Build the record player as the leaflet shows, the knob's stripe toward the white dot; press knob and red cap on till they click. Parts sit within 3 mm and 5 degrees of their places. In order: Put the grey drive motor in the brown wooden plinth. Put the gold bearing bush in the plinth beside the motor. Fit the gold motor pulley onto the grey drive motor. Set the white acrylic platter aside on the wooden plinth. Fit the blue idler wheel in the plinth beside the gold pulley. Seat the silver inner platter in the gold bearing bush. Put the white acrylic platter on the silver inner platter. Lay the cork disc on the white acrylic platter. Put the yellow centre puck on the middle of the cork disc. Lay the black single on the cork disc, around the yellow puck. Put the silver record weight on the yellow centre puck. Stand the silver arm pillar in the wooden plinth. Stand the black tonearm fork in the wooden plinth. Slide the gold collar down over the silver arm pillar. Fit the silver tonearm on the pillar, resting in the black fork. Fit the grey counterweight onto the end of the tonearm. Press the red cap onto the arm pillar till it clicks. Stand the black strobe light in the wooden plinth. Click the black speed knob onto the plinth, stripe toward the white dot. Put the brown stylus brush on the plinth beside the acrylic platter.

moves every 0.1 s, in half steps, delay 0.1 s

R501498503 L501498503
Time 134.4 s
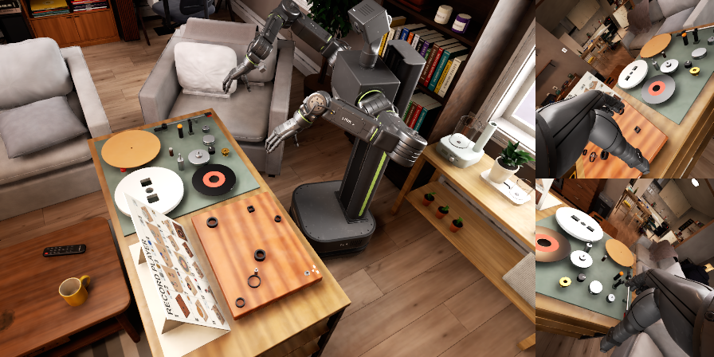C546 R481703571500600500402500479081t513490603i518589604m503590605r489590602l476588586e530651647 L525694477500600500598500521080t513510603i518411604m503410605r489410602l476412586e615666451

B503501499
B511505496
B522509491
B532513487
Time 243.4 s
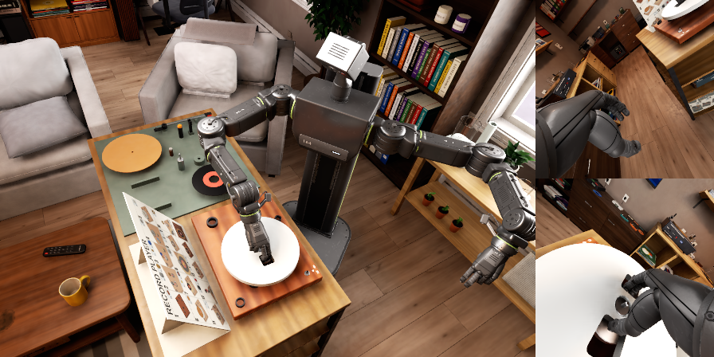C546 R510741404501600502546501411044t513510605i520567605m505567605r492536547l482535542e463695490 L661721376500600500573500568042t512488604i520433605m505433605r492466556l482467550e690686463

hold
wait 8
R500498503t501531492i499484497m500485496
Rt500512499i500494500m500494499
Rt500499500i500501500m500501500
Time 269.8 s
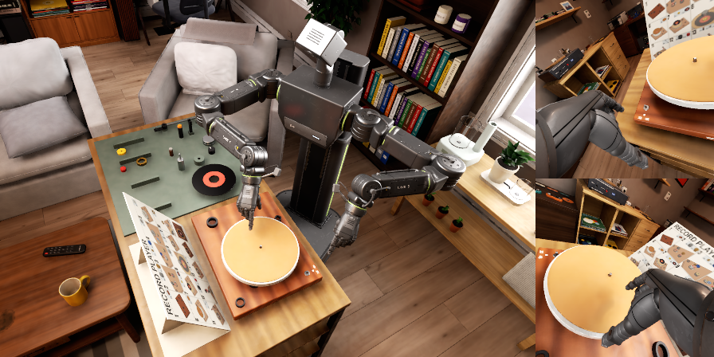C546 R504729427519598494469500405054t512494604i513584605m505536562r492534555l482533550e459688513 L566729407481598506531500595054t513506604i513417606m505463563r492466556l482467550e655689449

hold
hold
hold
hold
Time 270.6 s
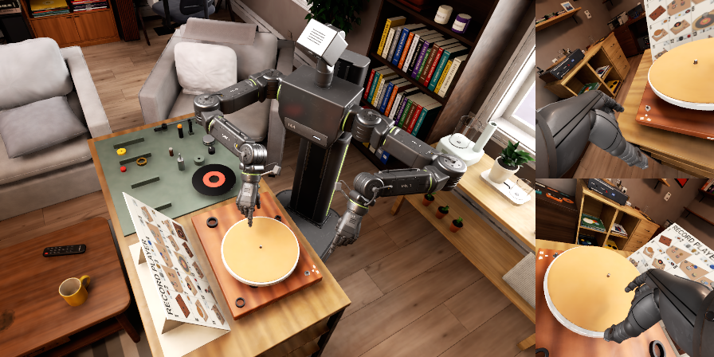C546 R503726428518598494468500405042t513502605i512577606m505536562r492534555l482533550e457688514 L567725406481598506532500595053t513506604i513417606m505463563r492466556l482467550e655689450

R397508576502516504500t500501500i500499500m500500499e441500586 L496474505493538489500
R386516583503518503500t500502500i500500499m500501500 L497476503492542488500e497496497
R381518586505518504500t500499500i500501500m500500501 L497478503492544488500
R381516589505518504500t500501500i500499500m500499500l500500499 L497476503492546488500
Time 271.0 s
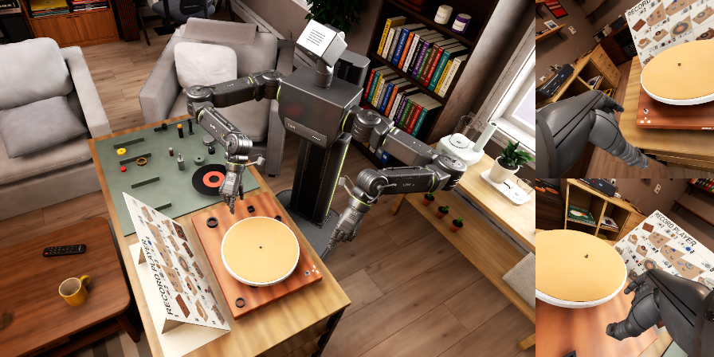C546 R487727439516598493460500408037t513506605i513574605m505537562r492534555l482533550e449687526 L567721406488599505550501587053t513506604i513417606m505463563r492466556l482467550e655689450

R381520589505518504500t500501500i500497500m500499500l501500500 L497480503492546488500
R381518589505518504500t500501500i500498500m500500499 L497482503490546490500
R380520588505518504500t500501500i500499500r499500499 L497486503490544490500
R380518588505516504500t500501500i500498500m500501500r499500500 L500492503492540491500
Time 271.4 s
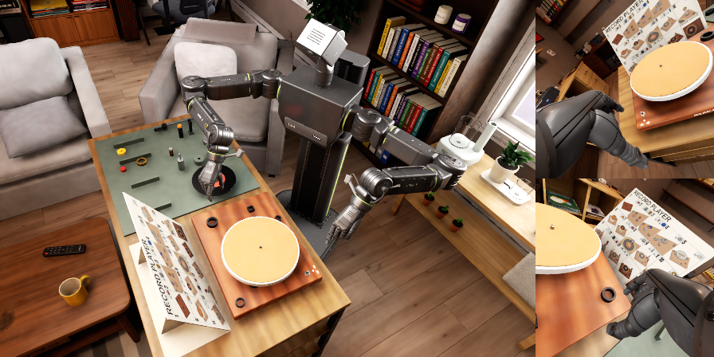C546 R467730453514599493451501413035t513507605i513572605m505536562r492534555l483533550e441688544 L567718407495600503571501571053t513506604i513417606m505463563r492466556l482467550e654688450

R380518588505516504500 L500504503494530492500
R381518589505518504500r500500499l500500499e490500601 L500516503497518495500
R381518589503518505500t500501500i500498500r501500500l500499500 L500518503498510496500
R383518587503518505500l500500499
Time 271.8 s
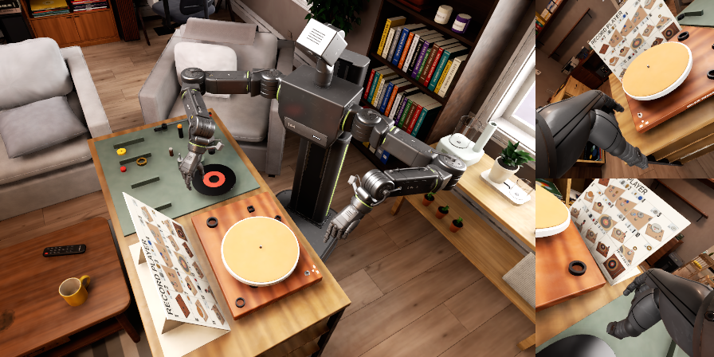C546 R448733467511599494443502418034t513507605i513570605m505537562r491534555l482533550e438690561 L567719407500600500581500558053t513506604i513417606m505463563r492466556l482467550e654688449

R383518587503518505500i500501500r500500501l500500501
R383518587503518503500i500501500
R383518587503518503500
R381518586502518504500
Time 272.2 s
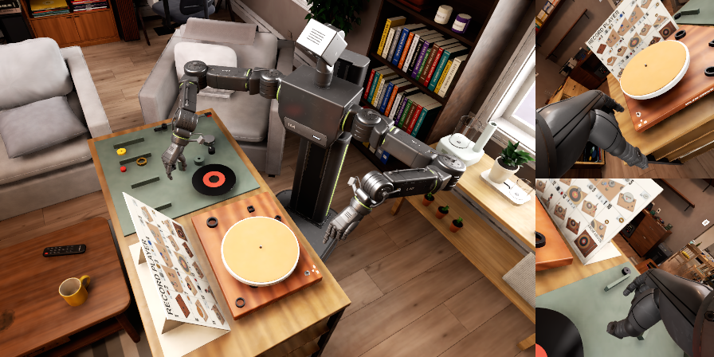C546 R428736481509599495435502424033t513508605i513570605m505537562r492533556l482533550e439690576 L567720407500600500582500557053t513506604i513417606m505463563r492466556l482467550e654688449

R381518586503518505500
R383518587503518505500
R383516587503518505500
R383518587505518504500
